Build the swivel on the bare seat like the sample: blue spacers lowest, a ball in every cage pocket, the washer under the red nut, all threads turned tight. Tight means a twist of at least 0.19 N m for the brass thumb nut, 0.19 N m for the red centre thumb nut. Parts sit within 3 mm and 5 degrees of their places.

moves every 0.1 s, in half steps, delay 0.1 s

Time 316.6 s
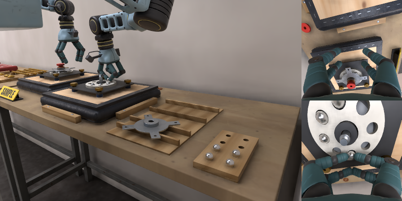C518 R460548468510599509432500573009t519486608i519512608m481506607r481495608e501487403 L408528502500600500425500434049t518533631i519467631m481467631r481533631e333454503

hold
hold
hold
hold
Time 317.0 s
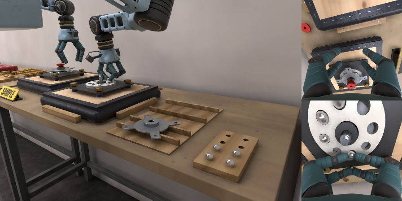C518 R460548468510599509432500573009t519486608i519512608m481506607r481495608e501487403 L408528502500600500425500434049t518533631i519467631m481467631r481533631e334454503

hold
hold
hold
Ri500493496
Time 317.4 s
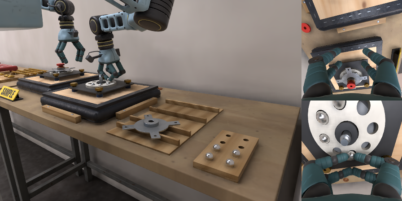C518 R460548468510599509432500573009t519486608i519512608m481506607r481495608e501487403 L408528502500600500425500434049t518533631i519467631m481467631r481533631e334454503

hold
Rt500503499i500494497m500495497
R499502498t500501500i500498499m500498499r500502499
R498502501t500499500i500501500m500501500r500499500
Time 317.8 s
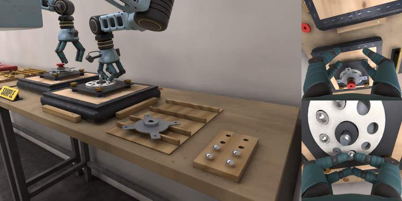C518 R460548468510599509432500573009t519486608i519512608m481506608r481495608e501487403 L408528502500600500425500434049t518533631i519467631m481467631r481533631e333454503

Rt500497500i500503500m500503500r500497500
Rt500495500i500505500m500505500r500495500
Rt500492501i500508501m500511500r500488500
R501500497t500492502i500509502m500510501r500489501
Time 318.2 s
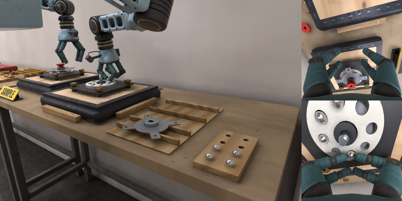C518 R459548468510599509432500573017t518482607i519515607m481511608r481489608e501487403 L408528502500600500425500434049t518533631i519467631m481467631r481533631e334454503

R504486495t500492502i500509502m500508501
R506470491t500494502i500507502
R520460466503496501500t500499501i500502501r500498500
R539460434502492499500t500504500i500498500
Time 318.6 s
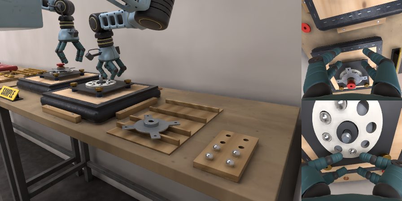C518 R460545467510599510431500573032t519475609i519523609m481519609r481481609e502486403 L408528503500600500425500434049t518533631i519467631m481467631r481533631e333454503

R559474403500486500500t500505500i500497500m500501500r500499500
R571488385500478500500i500497500
R577502376498472501500t500502500
R578508373497466499500
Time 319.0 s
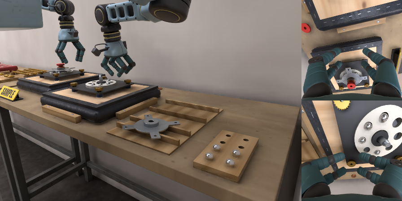C518 R471540450509599512424499565025t519480609i519520609m481519609r481481609e511483387 L408528502500600500425500434049t518533631i519467631m481467631r481533631e333454503

R576510374499462498500
R576512374499462498500
R576512374497462499500
R576512374497462499500
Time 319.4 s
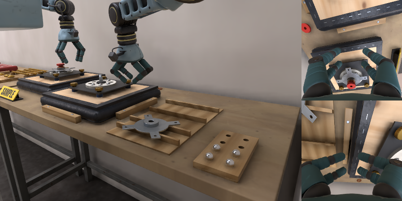C518 R485542428506599514411499546023t519480609i519520609m481520609r481480609e516475357 L408528502500600500425500434049t518533631i519467631m481467631r481533631e333454502

R576510374499462498500
R575510377499462498500
R575510377499464498500
R575512377499464498500e427434409
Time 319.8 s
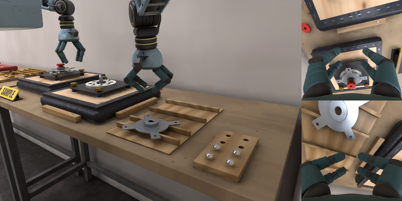C518 R499544405503599515403499523023t519480609i519520609m481520609r481480609e508462330 L408528502500600500425500434049t518533631i519467631m481467631r481533631e334454503

R575510377499462498500e428444428
R575510377499462498500e434452443
R575510377499462498500e445458460
R575512377499462498500e456468472
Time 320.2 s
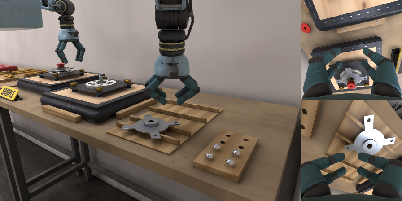C518 R513547383500599515400500500023t519480609i519520609m481520609r481480609e495450315 L408528502500600500425500434049t518533631i519467631m481467631r481533631e334454503

R575516380499466498500e471482483
R573522384499472498500e483494490
R562534411499482498500e502508499
R545550442499488498500
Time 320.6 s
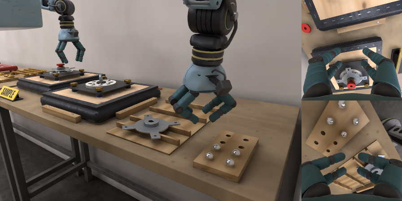C518 R527550361497599515402500481023t519480609i519520609m481520609r481480609e488446311 L408528502500600500425500434049t518533631i519467631m481467631r481533631e334454503

R524552478
R508542502
R498524511
hold
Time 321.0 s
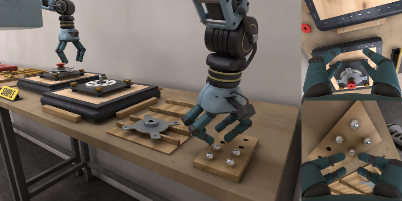C518 R531559357496599515403500477023t519480609i519520609m481520609r481480609e492450313 L408528502500600500425500434049t518533631i519467631m481467631r481533631e334454503

R494502502499500498500
hold
R497498499
hold
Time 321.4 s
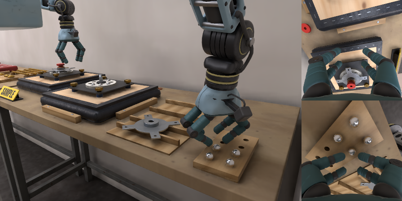C518 R531560358497599514403500477023t519480609i519520609m481520609r481480609e493450314 L408528502500600500425500434049t518533631i519467631m481467631r481533631e334454503

hold
hold
R496496501
hold
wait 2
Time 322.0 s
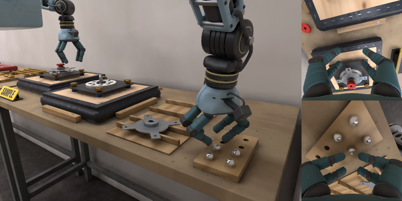C518 R531559358497599514403500477023t519480609i519520609m481520609r481480609e493450314 L408528502500600500425500434049t518533631i519467631m481467631r481533631e334454503

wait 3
R497512499
R497524499
R497526499
R498518501
hold
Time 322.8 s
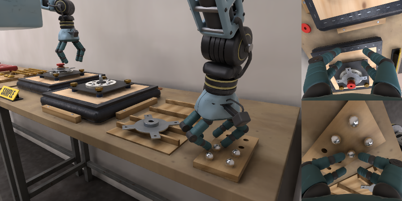C518 R530563358497599514403500477023t519480609i519520609m481520609r481480609e495451315 L408528502500600500425500434049t518533631i519467631m481467631r481533631e334454503

hold
hold
hold
R499502498t500505501i500496501m500495500r500505500
R499502498499500503500
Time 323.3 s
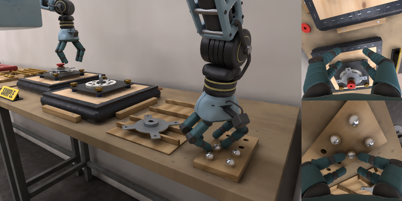C518 R531563358497599514403501477023t518480609i519519608m481520609r481480609e495451315 L408528502500600500425500434049t518533631i519467631m481467631r481533631e334454503

Ri500496501m500495500
Rt500505500i500496500m500495500r500505500
Rt500505500i500495500m500495500r500505500
Rt500501500i500500501m500495500r500505500
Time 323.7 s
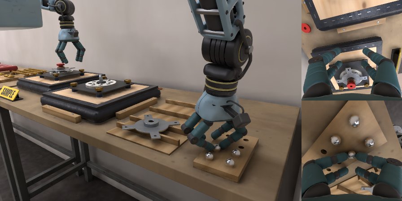C518 R531563358496599513403499477012t518487609i519515609m481514609r481486609e496452316 L408528502500600500425500434049t518533631i519467631m481467631r481533631e334454503

Rt500498500m500495500r500505500
R497504499i500501500m500495500r500505500
Rm500495500r500505500
Rm500495500r500505500
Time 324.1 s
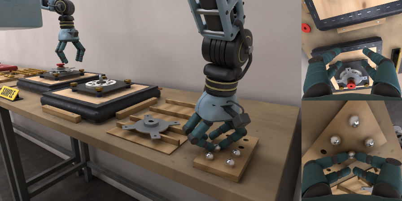C518 R531563358496599513403499477012t518486608i519514608m481509609r481491609e496452316 L408528502500600500425500434049t518533631i519467631m481467631r481533631e334454503

Rt500501500i500498499m500499498r500501498
Rt500503499i500495498m500497496r500503496
R497496499502498499500t500504498i500493496m500495494r500505494
R497488499i500494497m500495496r500505496
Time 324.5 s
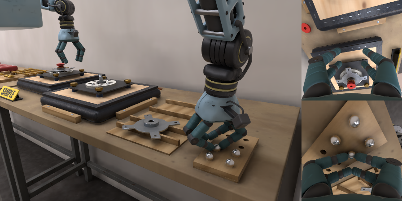C518 R530563358496599513403499477010t518487608i519513608m481506607r481494607e496452316 L408528502500600500425500434049t518533631i519467631m481467631r481533631e334454503

R495472503t500504498i500494497
R489458512502502499500
R469450543500504500500
R449448574500508500500m500495497
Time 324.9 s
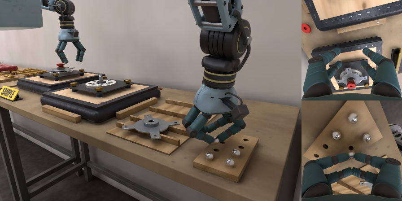C518 R529558360497599514403500477010t518487608i519513608m481506607r481494607e494450314 L408528502500600500425500434049t518533631i519467631m481467631r481533631e334454503

R433454600500514500500e500502500
R422464612500520500500
R419470619500524500500
R416474621503528501500
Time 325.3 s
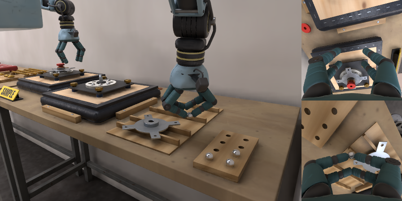C518 R517551378499599513401500486010t518487608i519513608m481506607r481494607e493449314 L408528502500600500425500434049t518533631i519467631m481467631r481533631e334454503

R416476621503528501500
R416478621501528502500
R416478621501528502500
R416478621503528501500
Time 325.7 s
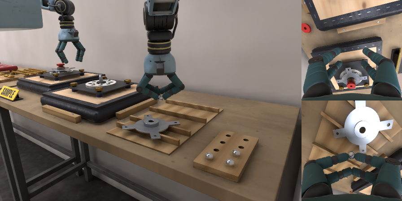C518 R503546400501599513400500504010t518487608i519513608m481506607r481494607e503456322 L408528502500600500425500434049t518533631i519467631m481467631r481533631e334454503

R416476621503530501500e560564619
R416476621503530501500e551564637
R416476621501528502500e538558654
R416478621501528502500e521554663
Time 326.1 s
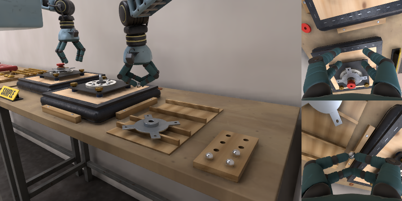C518 R488542423503599513402500522010t518487608i519513608m481506607r481494607e514469343 L408528502500600500425500434049t518533631i519467631m481467631r481533631e334454503

R416478621500528500500
R416478621502526499500
R415484620503522501500
R417494616503518501500
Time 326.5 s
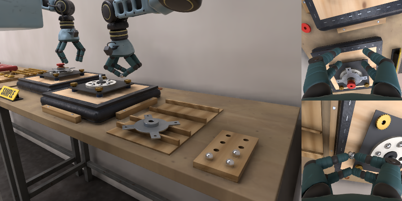C518 R471538448506599512408501540010t518487608i519513608m481506607r481494607e514479381 L408528502500600500425500434049t518533631i519467631m481467631r481533631e334454503

R435520592
R454544564503506501500
R476552532
R491546508
